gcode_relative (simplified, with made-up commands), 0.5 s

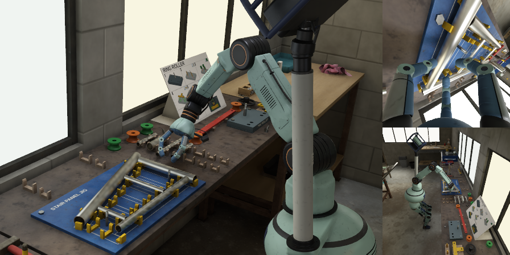R 483 -49 901, 5 62 -79, 7 78 62, 42, tips 0 -29 146, 26 15 146, -26 15 146. Base. Camera -382 1378 1707, 45 -81 -38, -86 -51 7

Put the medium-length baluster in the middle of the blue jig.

G91 G1 X2.5 Y-41.1 Z25.9 A7.6 B-0.1 C-18.2 S33.4
M100 (thumb) 0.0 -0.7 0.7
M100 (index) 0.2 0.4 0.3
M100 (middle) -0.2 -0.4 0.3
